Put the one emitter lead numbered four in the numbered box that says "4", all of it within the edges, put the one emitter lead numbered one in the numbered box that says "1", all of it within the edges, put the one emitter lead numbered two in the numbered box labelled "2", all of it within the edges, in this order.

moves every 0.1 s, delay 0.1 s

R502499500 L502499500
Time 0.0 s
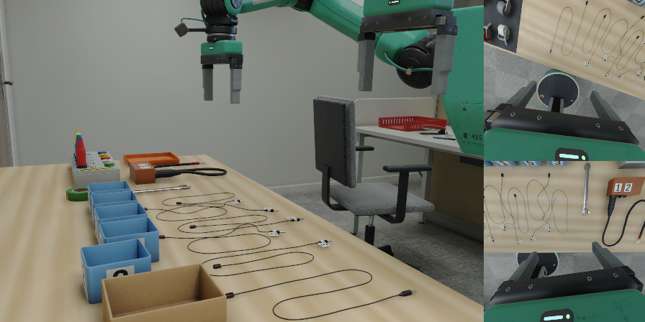C512 R490516497501600500446500584110e546441569 L557506402500600499446501584110e619465334

hold
R501499503500501500500
R499498507500502501500
R498498512500504501500
R498499516500505501500
R497500520500507501500e506503509
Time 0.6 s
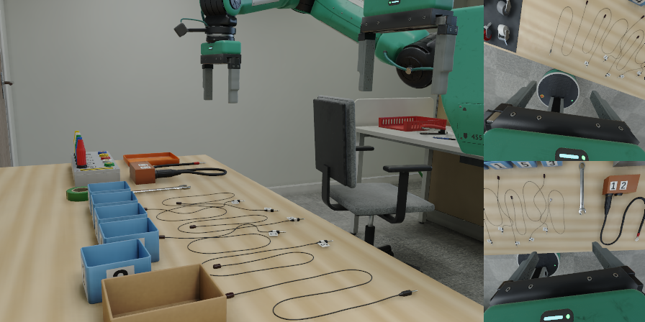C512 R489516502500600500450500587110e547443573 L557506402500600499446501584110e619465334

R497500524499508501500e509504512
R497501527499509501500e510507515
R497504530499510501500e510511517
R498506532499511501500
R499509532499511501500
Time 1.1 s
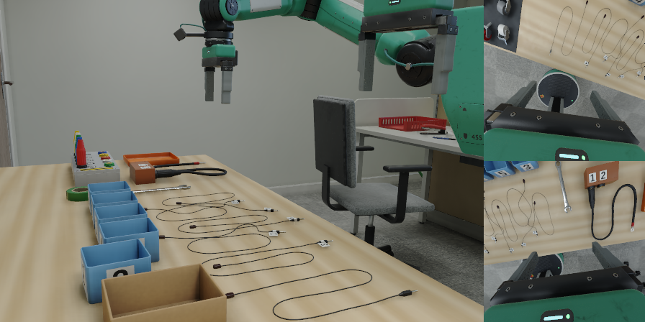C512 R487518516498600498465501594110e553448582 L557506402500600499446501584110e619465334

R500512531499512500500
R501515530498512499500
R502518528498512499500
R504522525498512498500e507527516
R505525519498511498500e505531515
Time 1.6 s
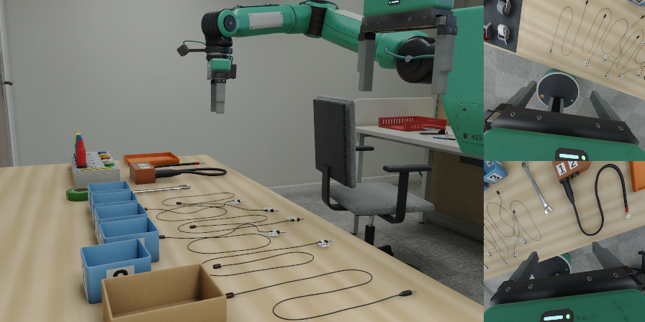C512 R487528531499600494486506599110e559460593 L557506402500600499446501584110e619465334

R505528514498510497500e502535513
R505530508498509497500e499538510
R505531501498507497500e497539507 L501500499
R505532494498506497500e492540502
R504531488498505497500e490539499
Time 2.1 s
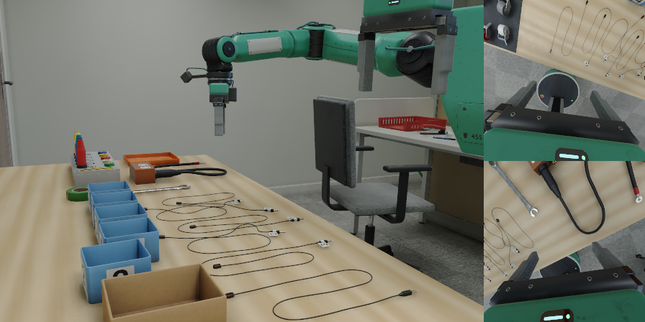C512 R488544534503599490502510599110e559478597 L557506402500600499446501584110e619465334

R503529483498504497500e486537495
R503526478499503497500
R502524474500502498500
R501521471e481530486
R500517469501499499500e480523484
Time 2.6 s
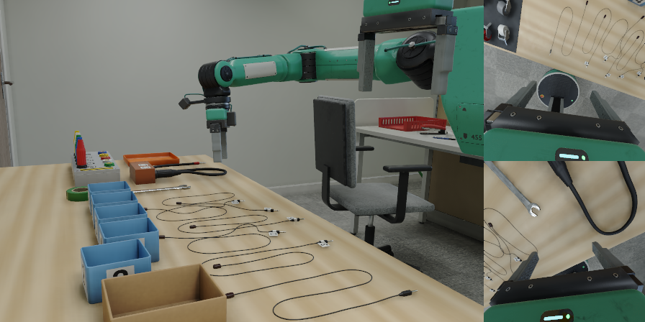C512 R489558522508599488507511599110e552495593 L557506402500600499446501584110e619465334

R500513467e478517481
R499511467502498500500e478515480
R499508469502498501500e479513479
R499505470503498502500e479509478
R499503471503498502500e481505480
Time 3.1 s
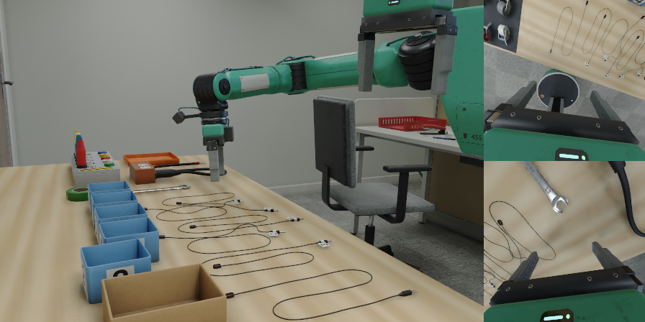C512 R488564505507599492504507600110e542502583 L557506402500600499446501584110e619465334

R498500474503498503500e482503480
R498499477503498503500e484503481
R499498479503498503500e486502483
R499497482502498503500e487499484
R499497485502498502500e490498488
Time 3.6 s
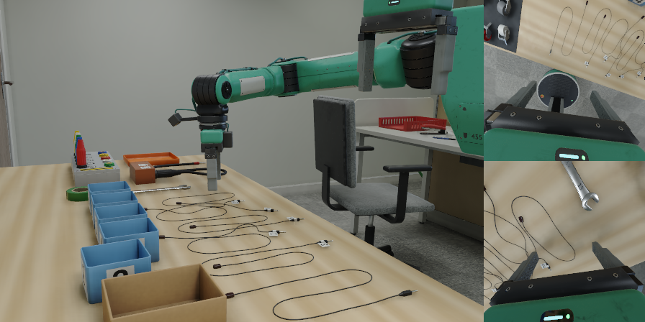C512 R487564493503600498500502600110e534502574 L557506402500600499446501584110e619465334

R499497489502499502500e492498490
R499497492e493497491
R500497495501500501500e495500493
R501498497e497500496
R502499499500499501500e498501497
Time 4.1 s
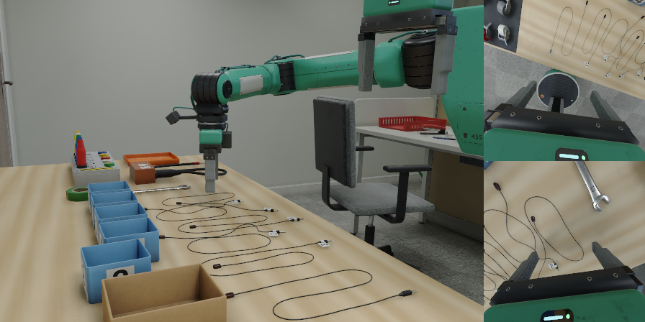C512 R486564489501600500499500600110e531501571 L557506402500600499446501584110e619465334

hold
hold
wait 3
R502498499
hold
R502498500
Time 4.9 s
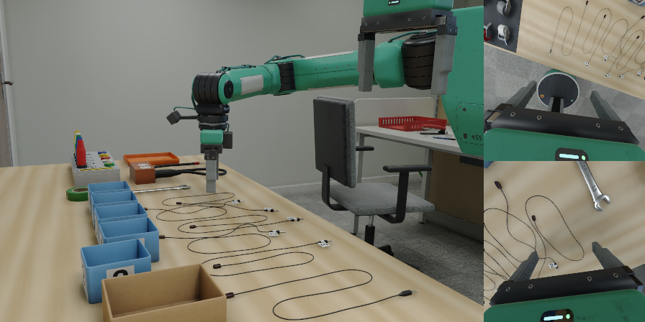C512 R486563489500600500498500600110e531501571 L557506402500600499446501584110e619465334

hold
R501498500
R501499500500500500490
R501500499
R502503499500498500500
R502504499
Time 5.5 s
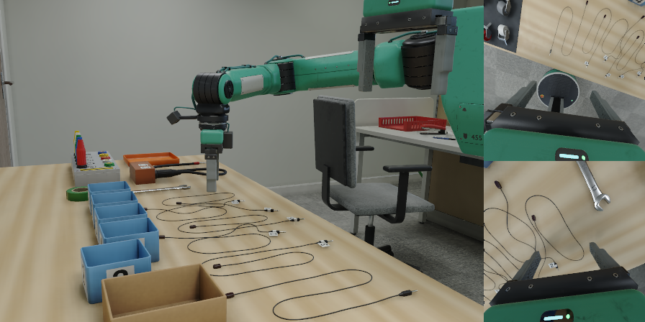C512 R486564489500600500497500600100e532501571 L557506402500600499446501584110e619465334

R502504499500498500500
R502504498500498500500
R502504498500497500500
R501504499500497500500
R501504499
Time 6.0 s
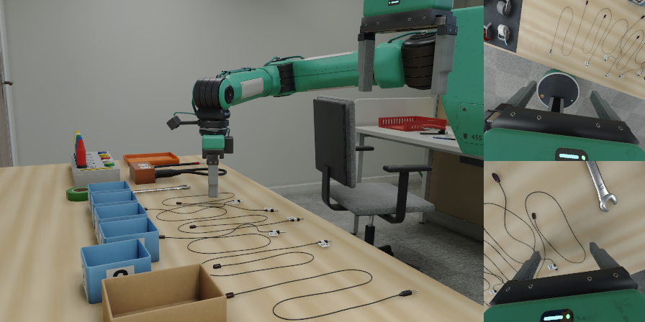C512 R487567489500600500493500600100e531502570 L557506402500600499446501584110e619465334

R502504499500498501500
R502504499500497501500
R502504499
R501504499
R501504500
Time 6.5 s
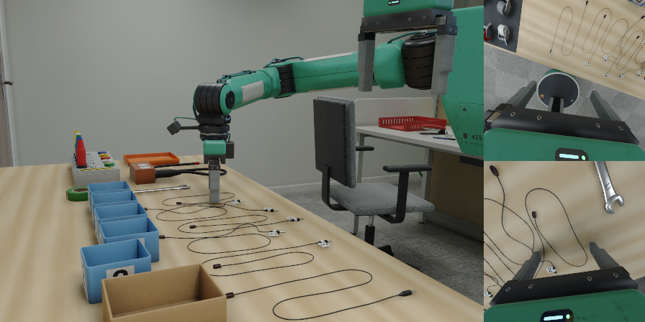C512 R487569488500600500490500599100e531503570 L557506402500600499446501584110e619465334

R501504500
R501504500
R501504500
R501499500
hold
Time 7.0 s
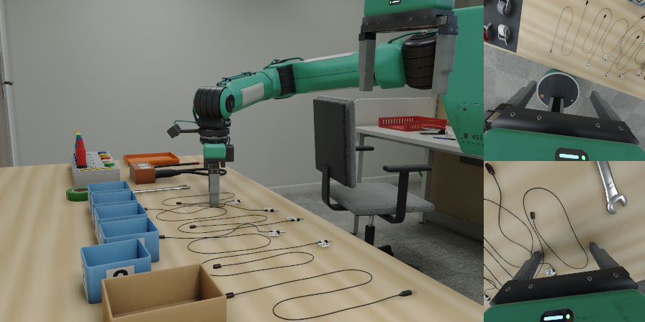C512 R487571488500600501490499599100e531503570 L557506402500600499446501584110e619465334

hold
hold
hold
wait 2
R502500500500500499460
R502500500500500499460
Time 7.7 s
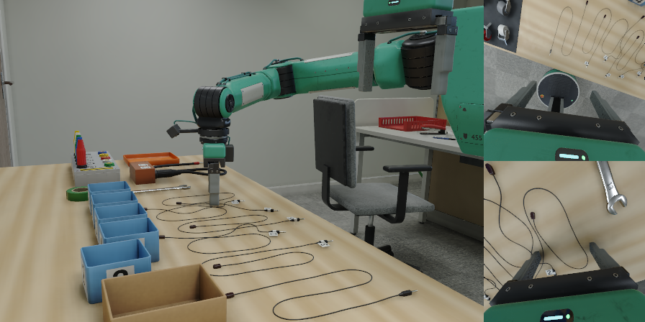C512 R487571488500600500489500599097e531503570 L557506402500600499446501584110e619465334

R502500499500500500460
R501500498500500501460
R501499498500500500490
R501500499499500500490
R501499499499500500490
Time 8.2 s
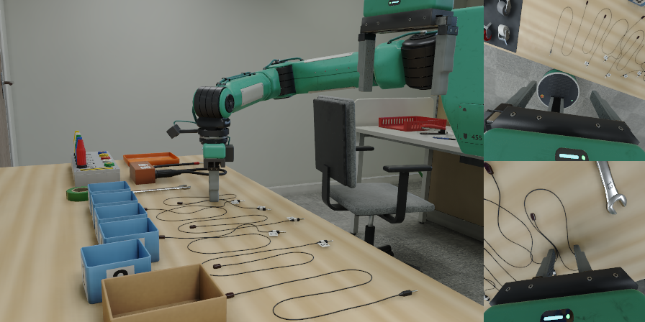C512 R487571488500600500490500599041e531504570 L557506402500600499446501584110e619465334

R501500500500500500465
hold
hold
hold
R502499500500500500497
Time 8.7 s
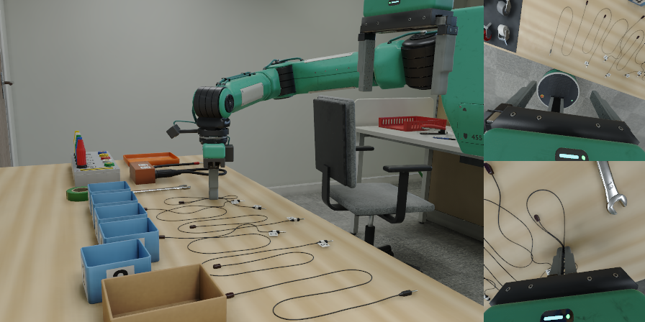C512 R487571488500600500490500599003e531504570 L557506402500600499446501584110e619465334

hold
R501499500500500500506
hold
hold
hold
hold
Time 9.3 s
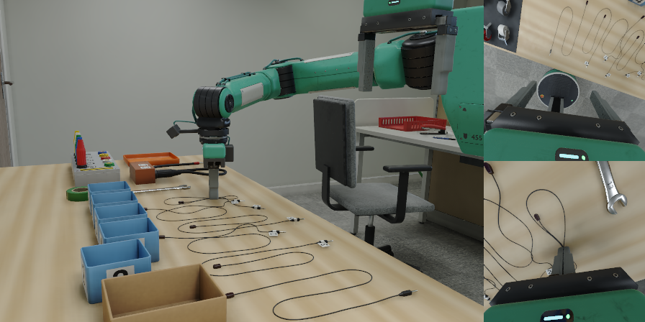C512 R487571488500600500490500599003e531504570 L557506402500600499446501584110e619465334

hold
hold
R501500500500500500495
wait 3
R502496498
R503489496
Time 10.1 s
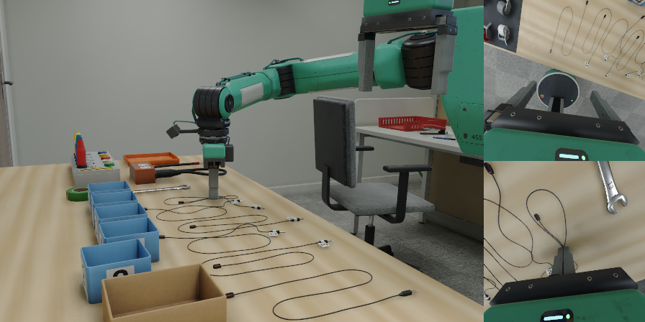C512 R487571488501600500490500599000e531504570 L557506402500600499446501584110e619465334

R504477492
R506465488
R508455483
R509451482
R508450482
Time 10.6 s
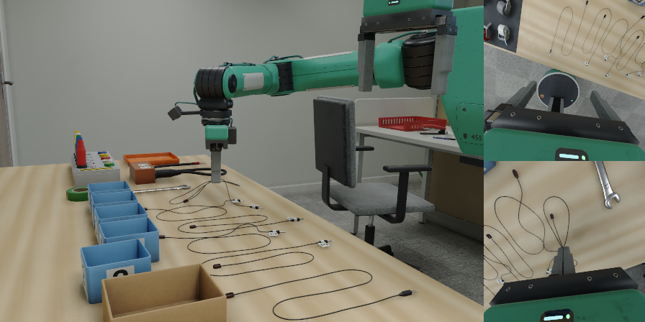C512 R489555482500600500489500599000e528500567 L557506402500600499446501584110e619465334

R508450482500499500500e490487486
R509450481500497500500e489486483
R508449481500496500500e488487480
R506451477500495500500e486486475
R501456473500495500500
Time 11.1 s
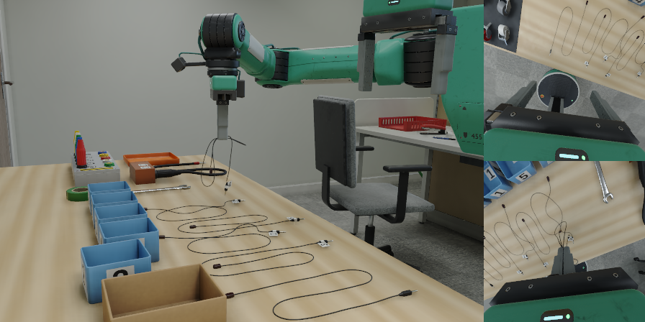C512 R493529473500600500485500599000e523493558 L557506402500600499446501584110e619466334

R494462466500495500500e484482462
R488470461500495500500e484477457
R482479457500495500500e485480453
R478489456500495500500
R474496455500495500500
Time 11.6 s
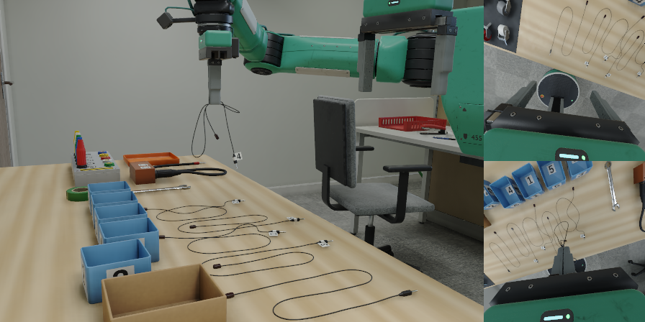C512 R487513454501600500476500597000e515484536 L557506402500600499446501584110e619465334

R473500455500495501500
R472502455499495501500
R473502456499495501500
R473502457499495501500
R475502459500495502500
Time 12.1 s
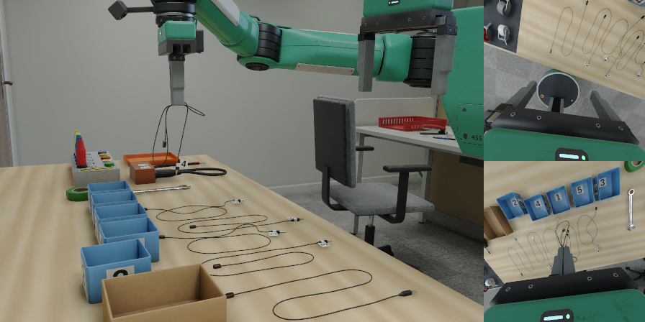C512 R472514430502600500467500595000e513482508 L557506402500600499446501584110e619465334

R477502463500496502500e507491445
R480501468500496501500
R484500474499497501500
R487502479499498501500
R490501486500498502500
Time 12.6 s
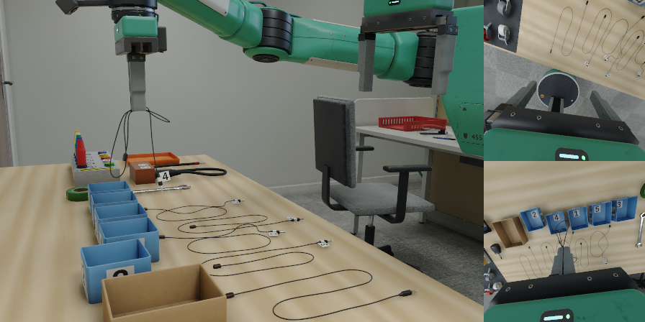C512 R462515412501600500461501592000e518478483 L557506402500600499446501584110e619465334

R494500492
R498500496
hold
hold
R502499501
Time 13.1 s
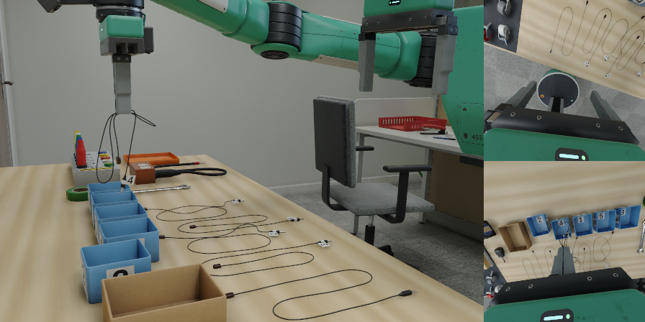C512 R459515409500600500460500592000e520478478 L557506402500600499446501584110e619465334

hold
hold
hold
hold
R502499502
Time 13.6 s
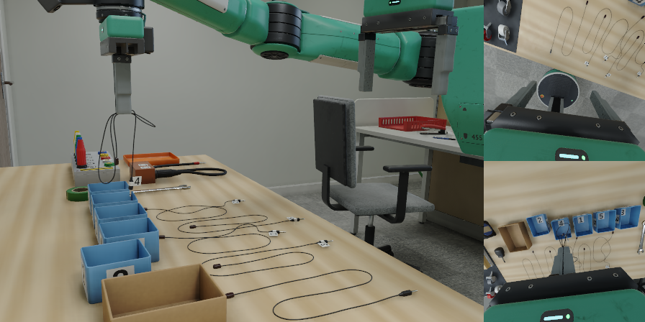C512 R459515409500600500460500591000e520478478 L557506402500600499446501584110e619465334

hold
hold
hold
hold
hold
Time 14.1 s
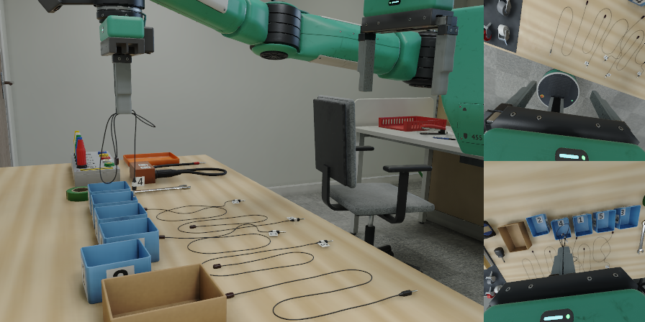C512 R459515409500600500460500592000e520478478 L557506402500600499446501584110e619465334

hold
hold
hold
hold
hold
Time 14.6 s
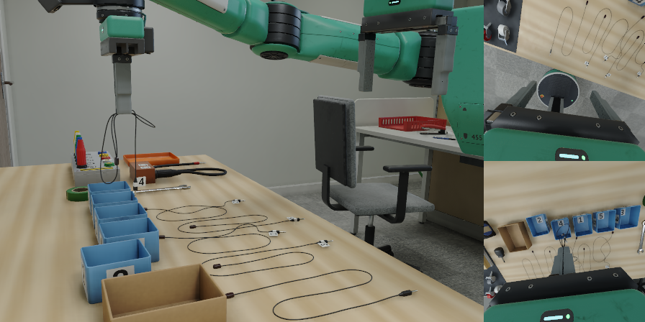C512 R459515409500600500460500592000e520478478 L557506402500600499446501584110e619465334

hold
R505510499500497500500
R507521497500495500500
R505529499500496500500
R502529502
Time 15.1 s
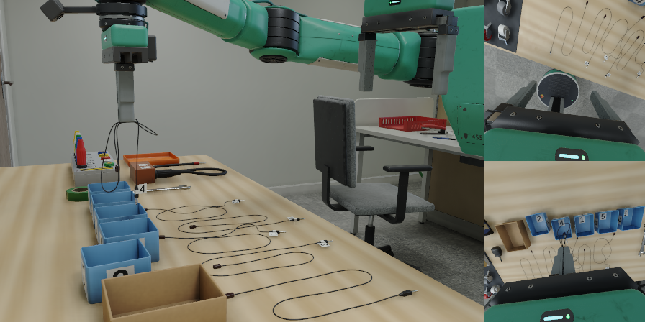C512 R460521408500600500456500590000e519482480 L557506402500600499446501584110e619465334

R502526504
R502522504
R501517505
R502511503
R502504502
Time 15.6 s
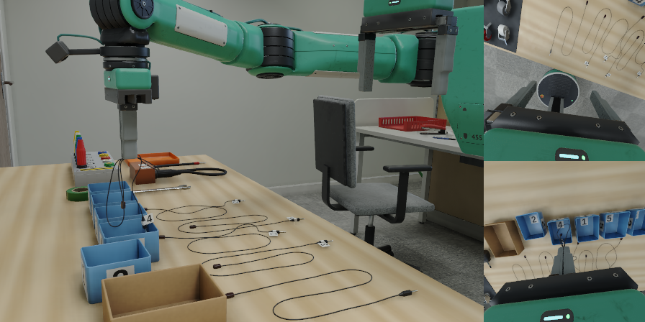C512 R460533410500600500455500589000e517489484 L557506402500600499446501584110e619465334

hold
hold
hold
hold
hold
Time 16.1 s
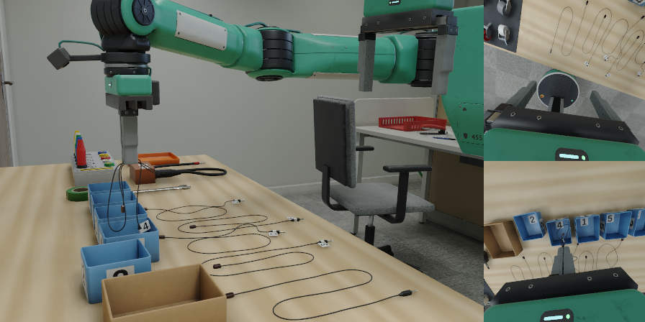C512 R460534410500600500455500589000e517489484 L557506402500600499446501584110e619465334

hold
hold
hold
hold
hold
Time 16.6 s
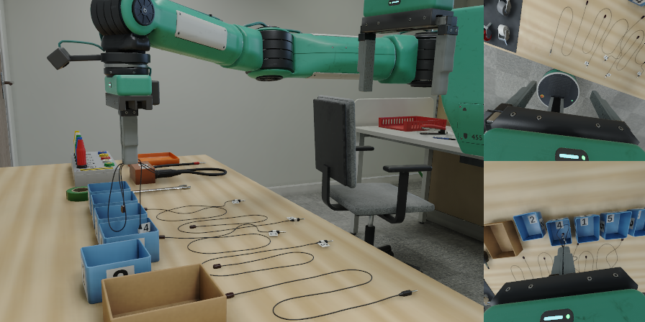C512 R460534410500600500455500589000e517489484 L557506402500600499446501584110e619465334

R503506504e500501501
R505513506
R505515499
R504513488
R503513483
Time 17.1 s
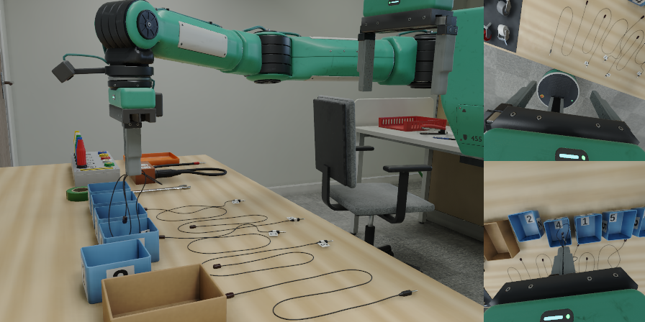C512 R461540409500600500455500589000e517491485 L557506402500600499446501584110e619465334

R501514482
R496515484
R492515488
R493516493
R495516498
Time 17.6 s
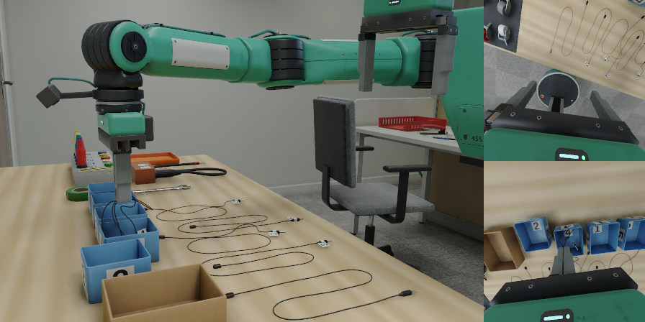C512 R459548402501600500455500589000e523494470 L557506402500600499446501584110e619465334

R497517505
R498516510
R500516512
R503517512
R506518510
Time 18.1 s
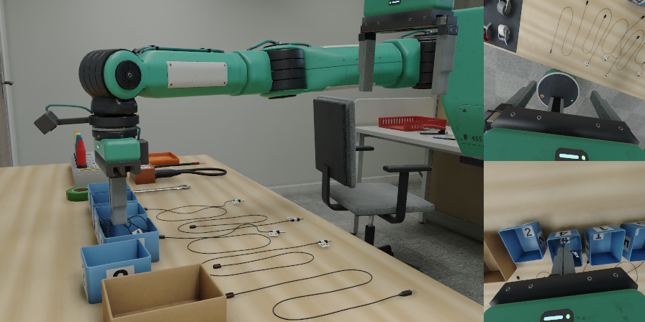C512 R457558405500600500455500589000e521499474 L557506402500600499446501584110e619465334

R509518507
R509516503
R508514501e501506499
R505511501
R503506501
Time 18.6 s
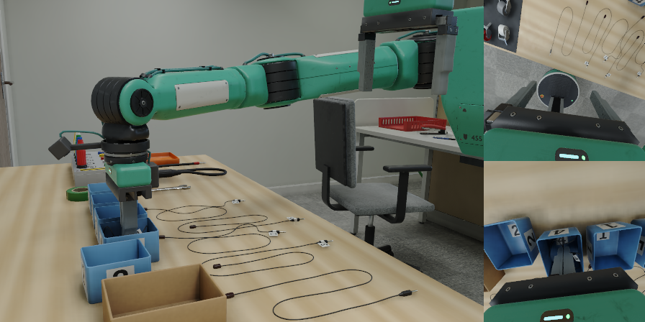C512 R460566407500600500455500589000e520504479 L557506402500600499446501584110e619465334

R502503501
hold
hold
hold
hold
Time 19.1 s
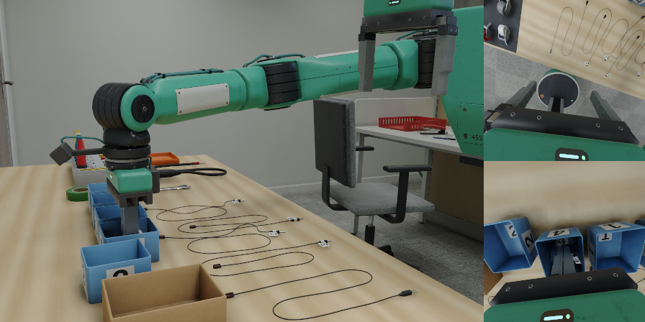C512 R460567407500600500455500589000e520504479 L557506402500600499446501584110e619465334

hold
R501499501500500500512
hold
hold
R502498501
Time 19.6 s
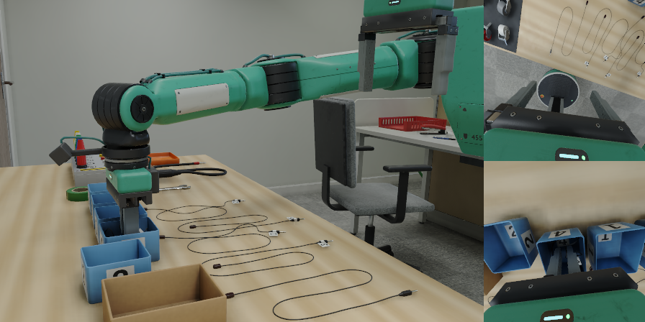C512 R460568407500600500455500589012e520504479 L557506402500600499446501584110e619465334

R502497501
R502494501
R502490501
R501483501
R501475501
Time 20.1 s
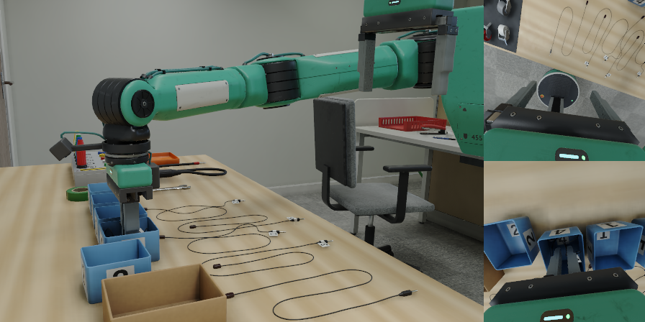C512 R460564407500600500455500589012e519503480 L557506402500600499446501584110e619465334

R502467500
R502462500
R502460500
R502459501
R502460501e501478494
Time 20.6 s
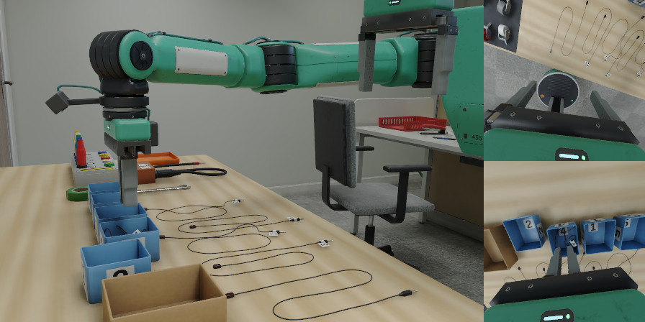C512 R460545407500600500455500589012e518494481 L557506402500600499446501584110e619465334

R501464501
R501473501
R502484501
hold
hold
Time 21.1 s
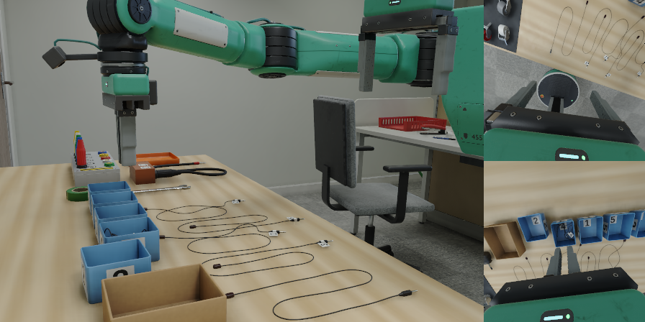C512 R460533407500600500455500589012e519487480 L557506402500600499446501584110e619465334

hold
hold
hold
hold
hold
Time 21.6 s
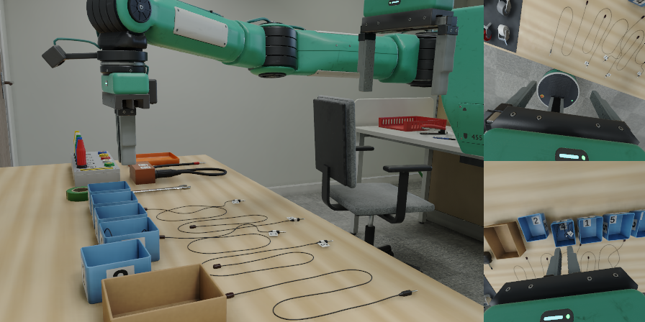C512 R460533407500600500455500589012e519488480 L557506402500600499446501584110e619465334

hold
hold
hold
hold
hold
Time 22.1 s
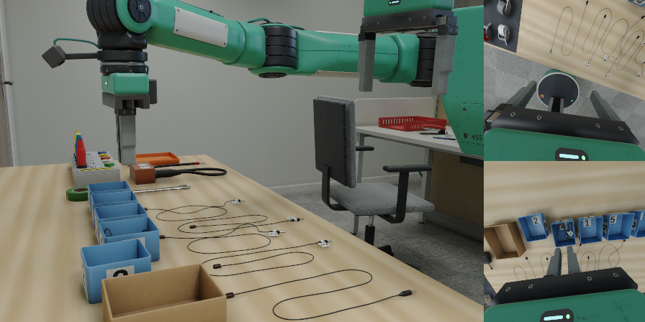C512 R460533407500600500455500589012e519488480 L557506402500600499446501584110e619465334

hold
hold
R508501503500498500540
R517505506500496500540
R529512511500493500540
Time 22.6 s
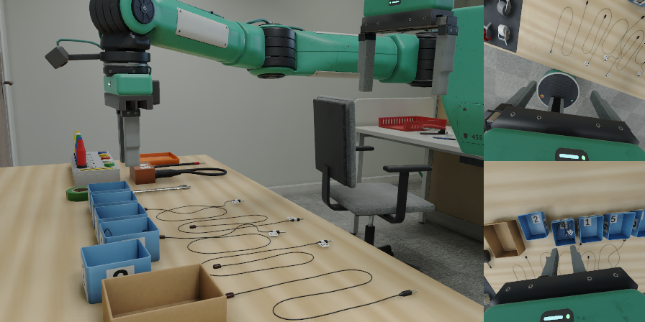C512 R463535408500600500453500588046e517489485 L557506402500600500446500584110e619465334

R540517514500490500540
R547520516500488499526e493514541
R550521517500487499500
R549523516500487499500
R548526516500487499500
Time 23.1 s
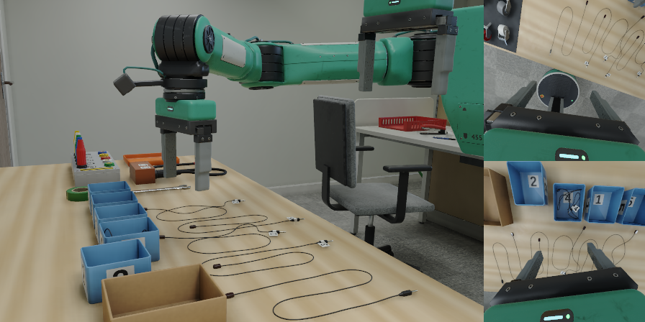C512 R486545416499600500435499576091e513497506 L557506402500600499446501584110e619465334

R544530515500487499500
R539533513500488499500
R530533510500492499500
R520528506
R511521503500499500500e501508501
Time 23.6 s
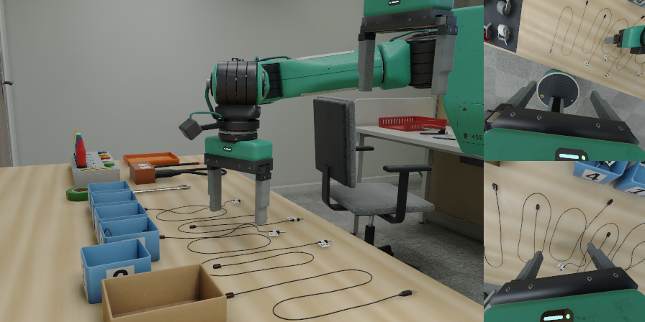C512 R503562423500600500424500565091e514506516 L557506402500600499446501584110e619465334

R505514501
R501505500
hold
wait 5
R501499499
hold
